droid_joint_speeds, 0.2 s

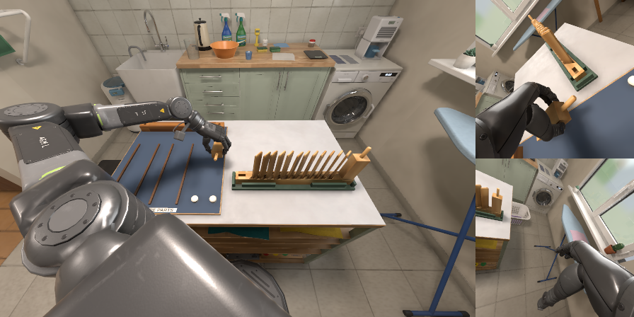R joints 3 81 46 119 89 -103 23, 316 -439 1193, 0 0 -100, 100 0 0, 96, tips 15 -12 123, 21 106 124, 4 106 125, -13 107 122, -28 104 102. L joints 93 90 -104 109 -69 48 132, 378 384 939, 5 3 -100, -58 82 0, 38, tips 15 -19 124, 24 -73 125, 6 -73 125, -10 -41 59, -21 -40 54. Torso joints 322. Base. Head 36 48. Camera 64 46 1411, 53 39 -75, 59 -81 -1

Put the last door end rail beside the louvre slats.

[-0.01, -0.02, 0.00, 0.01, -0.01, 0.00, 0.00, 0.00, 0.000, 0.000, 0.000, 0.000, 0.000, 0.000, 0.000, 0.000, 0.000, 0.000, 0.000, 0.000, 0.000, 0.000, 0.000, 0.07, -0.37, 0.10, -0.52, 0.68, 0.63, 0.04, 0.75, 0.000, 0.000, 0.000, 0.000, 0.000, 0.000, 0.000, 0.000, 0.000, 0.000, -0.003, -0.005, -0.002, -0.005, -0.005, 0.006, 0.000, 0.000, 0.00, 0.00, 0.00]
